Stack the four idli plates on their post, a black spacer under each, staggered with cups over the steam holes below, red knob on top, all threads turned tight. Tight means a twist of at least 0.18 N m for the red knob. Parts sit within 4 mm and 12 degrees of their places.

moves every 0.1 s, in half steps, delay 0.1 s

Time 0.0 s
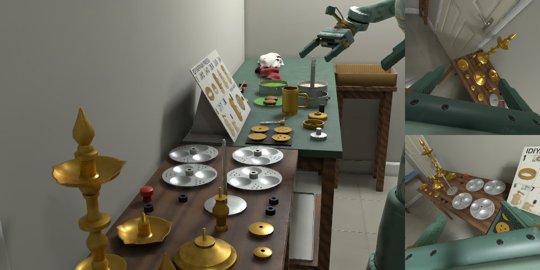C520 R587571629424548456452504588110e696516646 L582546432420558481454463581110e636446420

hold
B502503499
B506509496
B513518493
B520528489
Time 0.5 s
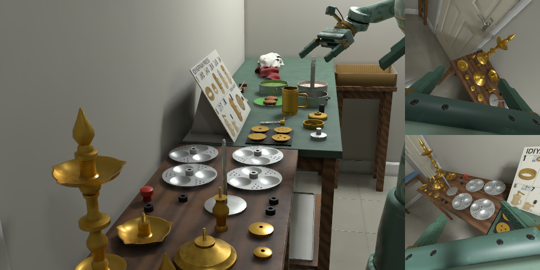C520 R587571628423548457453504588110e695516644 L580546432420557482455463581110e634446419

B526536486
B530542483
B534546482
B536549481
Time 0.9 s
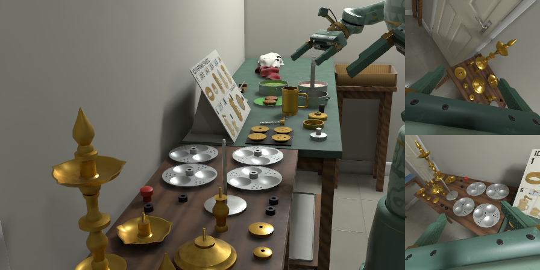C520 R576570616422548460457504590110e687516630 L561547420420558485458463583110e618446407

B537550480
B536550480
B534547481
B531542483
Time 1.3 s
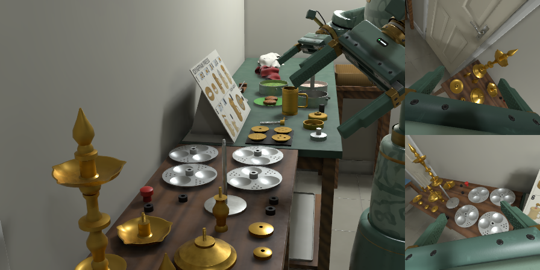C520 R562571602420548465462504592110e674516609 L536547407419558490463463585110e592446391

B526536486
B520528489
B514520492
B508511496
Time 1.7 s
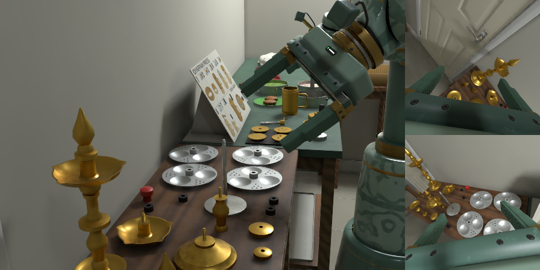C520 R552571592418548468466504594110e663516595 L519547399419558493466463586110e572446380

hold
hold
hold
hold
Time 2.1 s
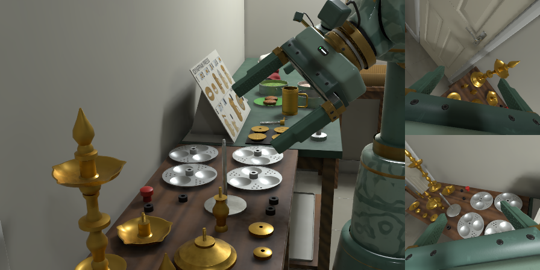C520 R552571591418548468466504594110e661516592 L517546398418558493467463587110e569446378

hold
R495500495502498502460 L496502499500500500460
R486498484515488506460 L495502505496500501460
R474498469530474514460 L492502513490498501468
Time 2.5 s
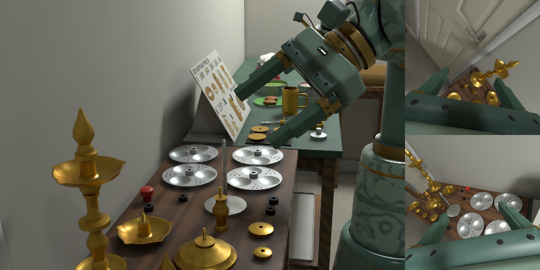C520 R551571591418548468465502593086e661516592 L517547398418558493467463587077e569446378

R457496451550456526489 L485504520486498500500
R443496437563444534500 L477506527484498498500
R438492430570438539500 L474506532483500496500
R440492429570438541500 L476506533485500494500
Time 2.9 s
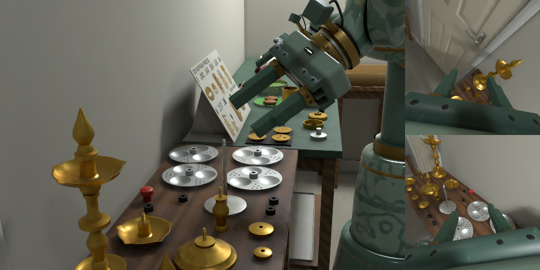C520 R541570580421546459441461570060e654520591 L513548403419557486466472590060e571452377

R446488433570440543500 L481506535487502494500
R451488436571440545500e445518493 L485506536489504491500
R453486438569440547500 L485504538491506491500
R453486440569442547500 L485504538493506491500
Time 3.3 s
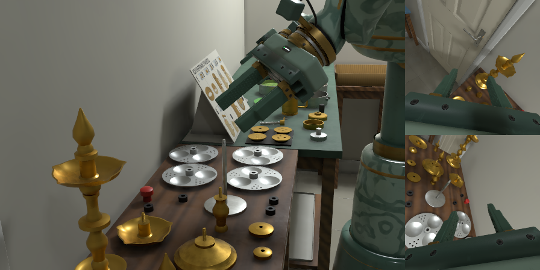C520 R530567566427545449442419511060e642524591 L509549410422560482466483592060e574461377

R456486443567442549500 L485502538493508493500
R461486447567442549500 L487500540493508491500
R465484450568442551500 L487500540493508491500
R465484450568442553500 L488500542495510491500
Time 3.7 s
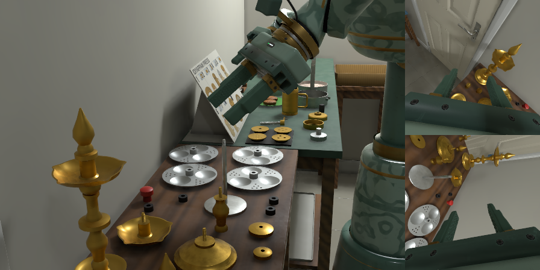C520 R521564554433547442482415451060e630526591 L506549418425563483470490595060e575468378

R466486454566442554500e446498503 L490498542497510492500
R468486458566442552500e448496503 L490498542497512492500
R470486460566442554500 L490496542497512492500
R471488464564442554500 L491496542497512492500
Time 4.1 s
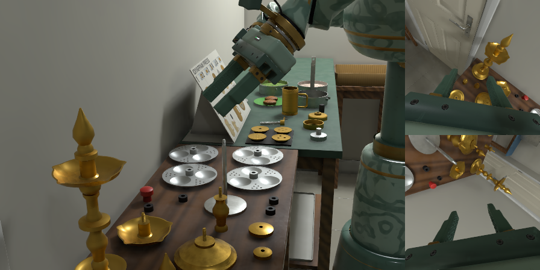C520 R514561544439551439538451421060e619525593 L503549427427567487477495597060e575475380

R471488468564442554500 L491494542497514492500
R472486473564442554500 L491494542497514492500
R474488475564442554500 L491492542499514494500
R473488477564442554500 L492492543499514494500
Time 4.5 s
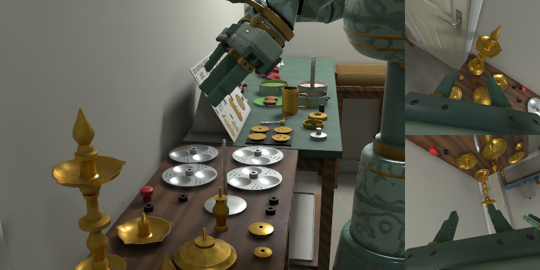C520 R508559538443556440577510437060e609523595 L501548436430571492487498599060e573479382

R473488479564440554500 L494490543499516494500
R474488485566440552500e451480509 L494490543499516494500
R474490489566440552500e453480508 L493488541499516494500
R473488492566440552500e453476510 L495488541499516496500
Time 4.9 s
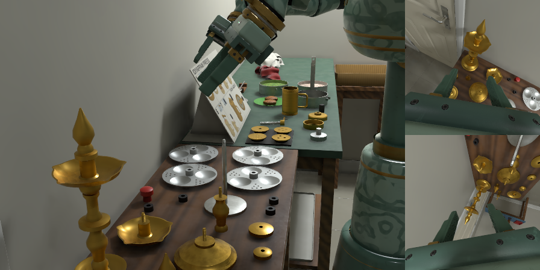C520 R502557534445563444579560489060e598519598 L500546445432574499498499600060e571483384

R471486496565440550500e451472513 L496486543499516496500
R472486500565440548500 L496486543499518496500
R470488504567440547500 L495484541499518496500
R469486506567440547500 L497484541500518498500
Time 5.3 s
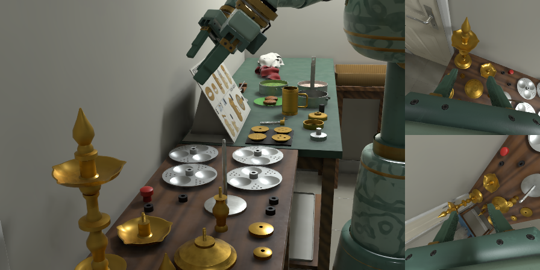C520 R496554533445568452544573552060e588513600 L499544454435576507510500599060e568486387

R469484508569440545500 L497484541500518498500
R469482512570440543500 L498482543500518498500
R468482516570440543500 L497482541500518500500
R466482519568442539500 L499482538500518500500
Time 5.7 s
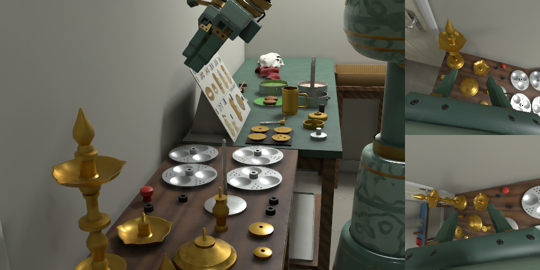C520 R489551535441571462492542591060e578505603 L498540462437577515523500597060e565488389

R472482516557454531500 L500484532500516500500
R479486511543466522500 L499486524500512500500
R491492505524482513500 L502494512
hold
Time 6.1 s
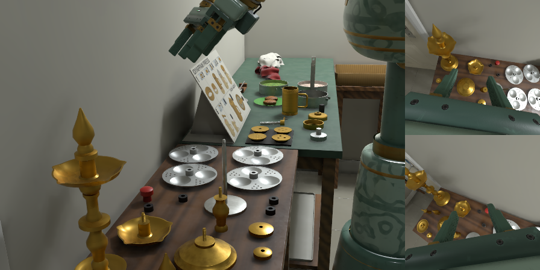C520 R483548538436571470458501591060e572498604 L498537469439577521533500595060e562488391

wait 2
L500498500
hold
L500500500
R502506500 L502506500
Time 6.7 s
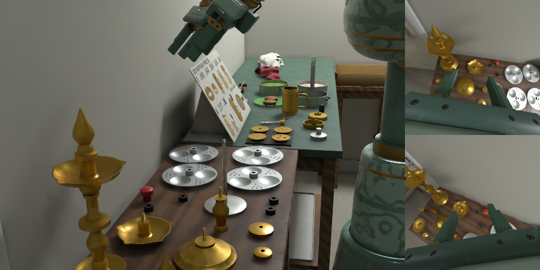C520 R483548538436571471458500591060e571497604 L498537469439577521533500595060e562489391

R502514500e498510502 L502514500e496510501
R500522500e495518505 L500522500e494518499
R500530500e495524505 L500530500e494528499
R500534500e495528505 L500536500e496534499
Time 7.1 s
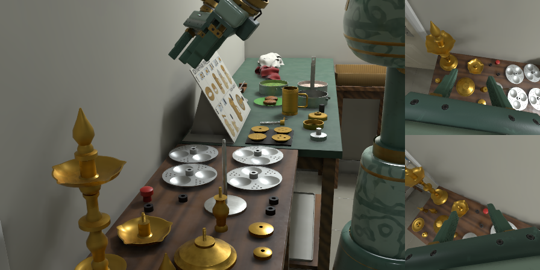C520 R484552538436571471458500591060e571499604 L498541469439577521533500595060e561491391

R502542500e494534503 L500542500e496538501
R500550500e496538501 L502550500e498542500
R500554500e496540499 L502554500e498544502
R500550500e496540501 L500550500e498544500
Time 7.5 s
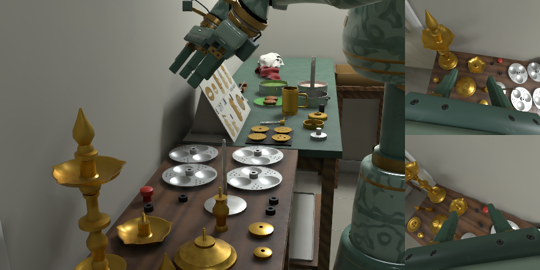C520 R484562538436571471458500591060e570506605 L498551469439577521533500595060e561498391

R500546500e496540503 L500546500e498544500
R500544500e496540503 L500544500e498542500
R502542500e498540502 L502544502e498542500
R502538500e498538502 L502540500e498540500
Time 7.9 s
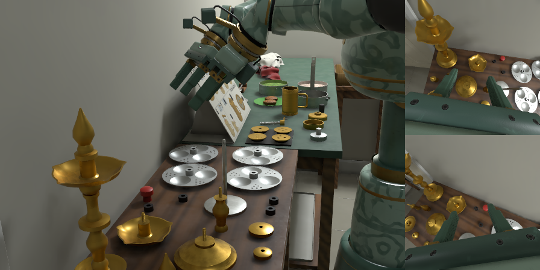C520 R483572538436571471458500591060e569515605 L498561469439577521533500595060e560508391

R500540500e498538502 L500540500e498538500
R500542500e496538503 L500540500e498538500
R500540500e496538503 L500538500e498540498
R500542500e496540503 L502542500e498540498
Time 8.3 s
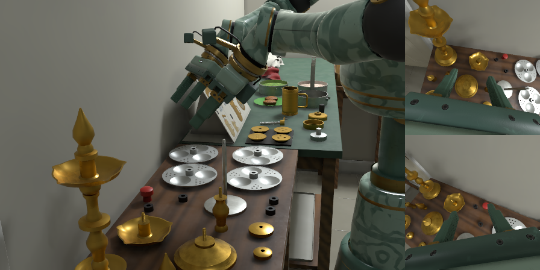C520 R483581538436571471458500591060e568525605 L498570469439577521533500595060e560518391

R502542500e498542502 L502542500e498542498
R502544500e498542502 L500544500e498542500
R500542500e496540503 L500542500e498540500
R500542500e496540503 L500542500e496540501
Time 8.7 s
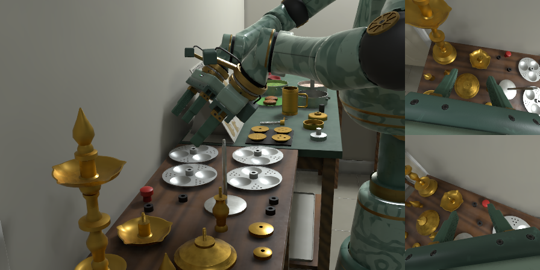C520 R484590538436571471458499591060e568531606 L498578469439577521533500595060e559525391

R502540500e497540505 L502540500e498540498
R502542500e497540505 L502542500e498542498
R500542500e497542505 L500542500e496542499
R500544502e497544505 L500544500e496544501
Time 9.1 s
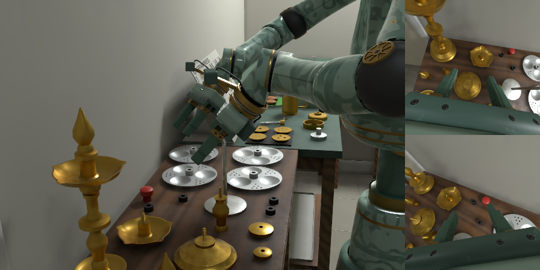C520 R484599538436571471458500591060e567540606 L498587469439577521533500595060e559533391

R500544502500500498500e497544505 L500544500e496544501
R500544500e496542503 L500544500e496542501
R500544500e496542503 L502544500e496542501
R502542500e495542505 L502542500e496540501
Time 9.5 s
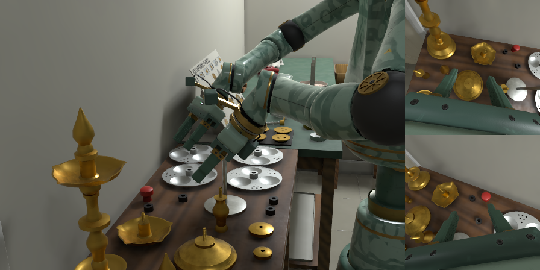C520 R483608538436571470458500591060e566549607 L498597469439577521533500595060e558542390

R502542500e495542507 L502542500e496542499
R500546500e495544505 L500546500e496544501
R500546500e495544505 L500544500e496542501
R500542500e495542505 L500542500e494540499
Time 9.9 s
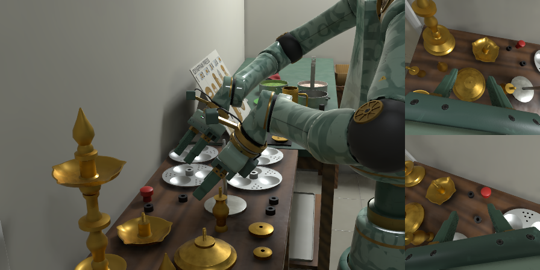C520 R484618538436571470458500591060e565558608 L498606469439577521533500595060e558551390

R500542500e495542507 L500542500e494540499
R500542500e493542507 L500542500e494542499
R502540500e493542507 L502540500e494542499
R500534500e493540509 L502536500e494538497
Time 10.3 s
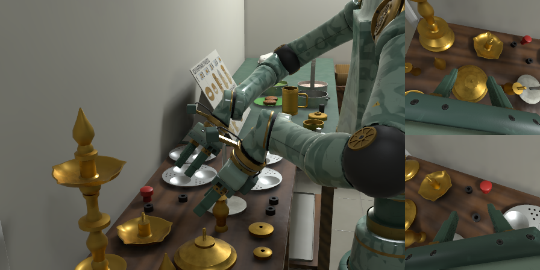C520 R483626538436571470458500591060e564567609 L498615469439577521533500595060e556559390

R500528500e491534509 L502528502e494534497
R500520500e493522507 L500520502e494524499
R500512500e495510505 L500512500e498512500
R502504500500500502500e498500500
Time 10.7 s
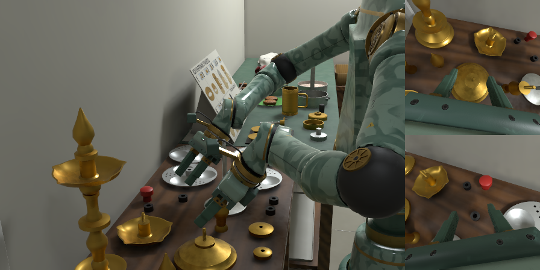C520 R483632538436571470458500591060e562574611 L498621469439577521533500595060e555566389

Re500498500
R502500500
hold
hold
R498518498500498500484
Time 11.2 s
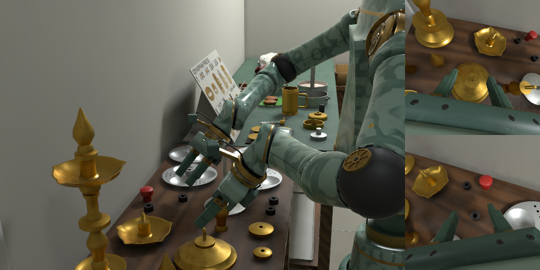C520 R484632538436571471458500591060e561574611 L498621469439577521533500595060e555567389

R495536497498496500500
R493550495
R495550495500498500500
R497544496500498500500
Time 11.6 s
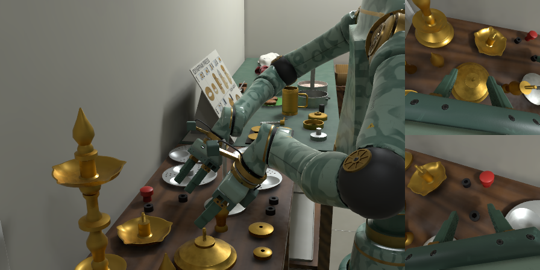C520 R482638538436571469456500590060e561576608 L498621469439577521533500595060e555567389

R498530498
R498516500
hold
hold
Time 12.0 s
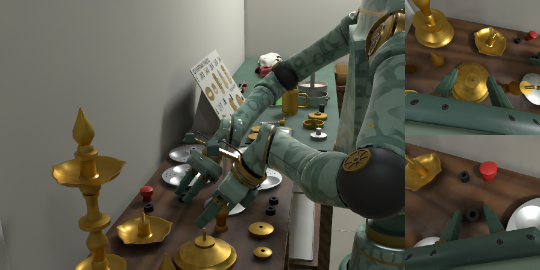C520 R482645537437571468455500589044e562579605 L498621469439577521533500595060e555567389

hold
R502500500500500500468
hold
hold
hold
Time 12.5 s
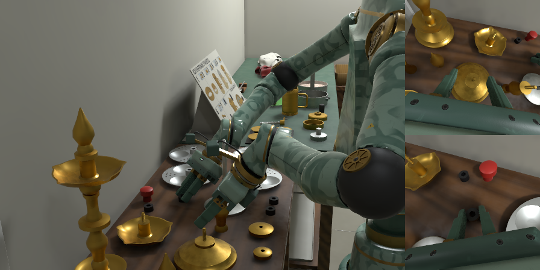C520 R482645537437571468455500590021e562579605 L498621469439577521533500595060e555567389

hold
hold
R500484502
R502458502
R512434516500496500500
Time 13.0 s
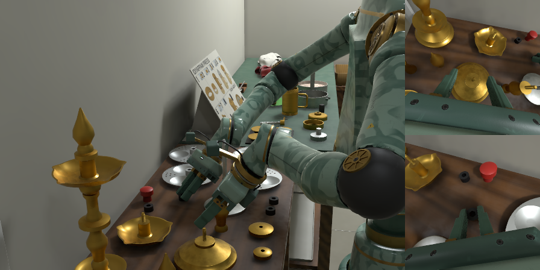C520 R482643537437570468455500590021e562579606 L498621469439577521533500595060e555567389

R529422536500490500500
R544420557500486500500
R553424565500484500500
R560424556500482500500e545436581
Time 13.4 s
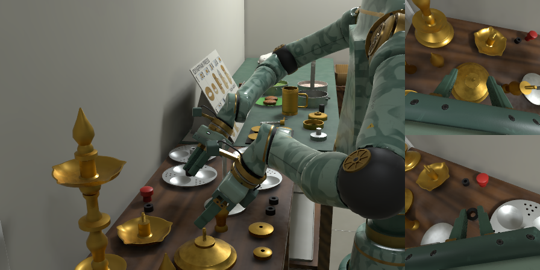C520 R489627546439570464449500586021e564569618 L498621469439577521533500594060e555567389

R565418536500480498500e544436569
R565414503500480498500e531438548
R560416468500480500500
R554422440500480500500
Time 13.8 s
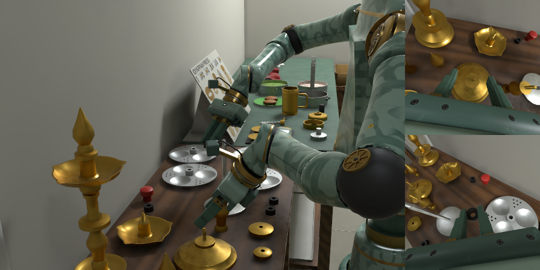C520 R502611551444570456439500579021e573556632 L498621469439577521533500595060e555567389

R551428427500482498500
R545438431500484498500
R535452445500488500500
R521470465
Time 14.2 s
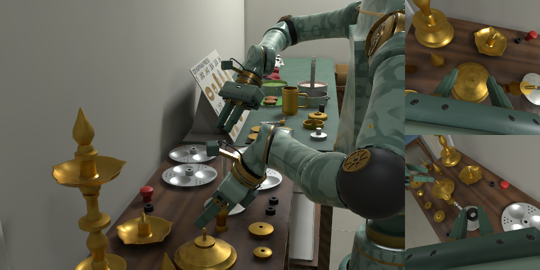C520 R512597538450571450430500571021e569548631 L498621469439577521533500595060e555567389

R508486485
hold
hold
R493500481
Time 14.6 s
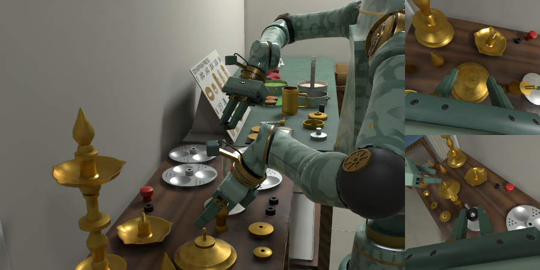C520 R513594534451571449429500570021e566547630 L498621469439577521533500595060e555567389

R487502461
R486510455
R489516465
R495522480
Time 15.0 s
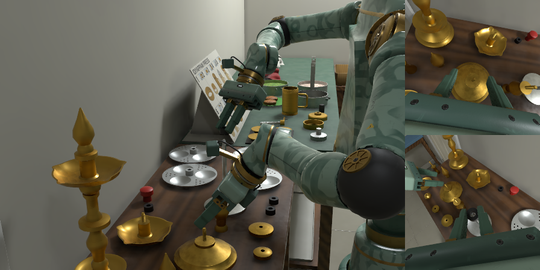C520 R511596527451571450429500570021e561548625 L498621469439577521533500595060e555567389

R499524494
R500530500
R500538502
R502554500
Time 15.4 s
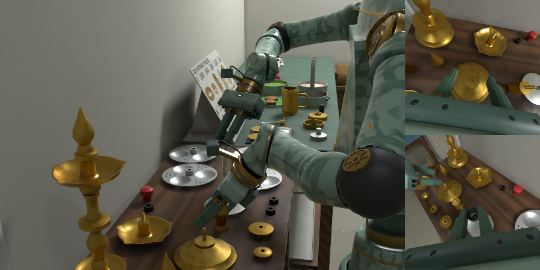C520 R510601526451571450429500570021e560552622 L498621469439577521533500595060e555567389

R502570500
R500586502
R500590502
R500594502
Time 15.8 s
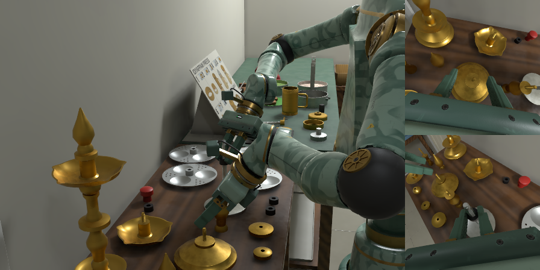C520 R510617526451571449428500570021e562561621 L498621469439577521533500595060e555567389

R500596502
R500590502e520556481
R502580502e518550481
R502556502e514534484
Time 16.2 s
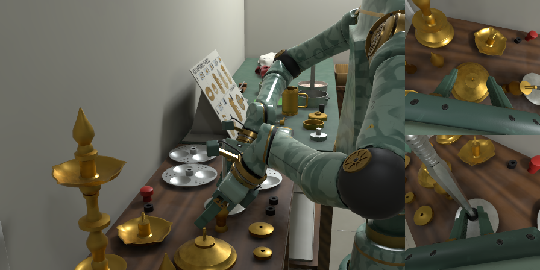C520 R510636526451571449428500570021e566572617 L498621469439577521533500595060e555567389

R500534502e507518491
Re503508495
R502504500502500500523
hold
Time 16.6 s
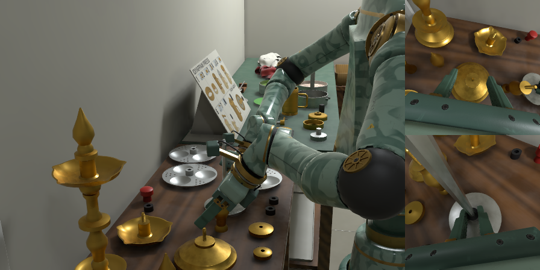C520 R510642526450570449428500570021e568578615 L498621469439577521533500595060e555567389

hold
R498500502
hold
hold
R514484516 L513502522500504500500
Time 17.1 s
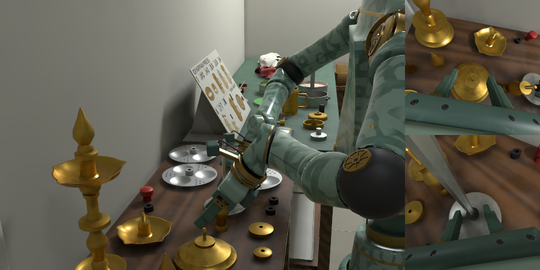C520 R510642526451571449428500570044e567578615 L498621469439577521533500595060e555567389

R531466534 L531504548500510500500
R540450555498506498500 L546504574500516498500
R536444574500514498516 L556504587500520498500
R522450586500524498500 L559506595500522498500
